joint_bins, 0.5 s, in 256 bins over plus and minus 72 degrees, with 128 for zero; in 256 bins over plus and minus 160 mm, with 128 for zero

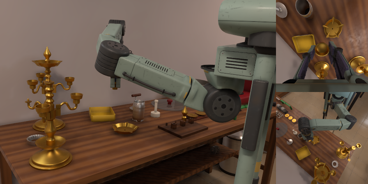R joints -31 107 76 89 73 103 78, 733 -144 213, 0 0 -100, -65 76 0, 40. Torso joints 597. Base. Camera 42 813 467, 49 -84 -24, -85 -52 6

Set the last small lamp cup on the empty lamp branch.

108 128 125 123 129 132 157 55 128 128 128 128
